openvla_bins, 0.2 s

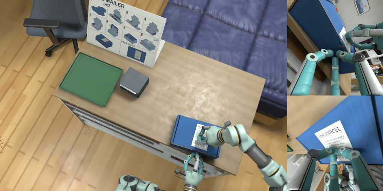R 276 201 1232, -39 18 90, 19 98 -12, 0, tips 0 -8 145, 2 3 143, -8 0 145. L 255 292 1244, 28 -80 52, 7 -53 -85, 10, tips 0 11 146, 12 -7 146, -11 -6 146. Base. Camera 2052, 0 -34 -94

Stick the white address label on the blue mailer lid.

126 136 126 128 128 128 10 128 130 127 125 126 127 131 127 127 128 128 128 128 128 128 24 128 129 128 128 128 128 128 128 128 128 128 128
